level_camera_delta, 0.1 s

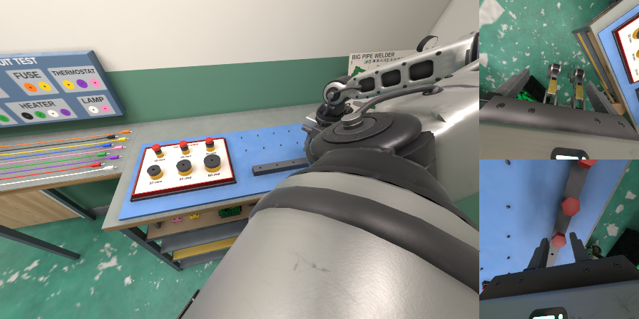R 254 377 406, 0 100 0, 67 0 -74, 41. L -338 158 2, 0 100 0, 60 0 80, 110. Base. Head -53 46. Camera 1215, 0 72 70, 100 0 0

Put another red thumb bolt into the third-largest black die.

R500504500500500500500 L500500500 B500500500 E500500
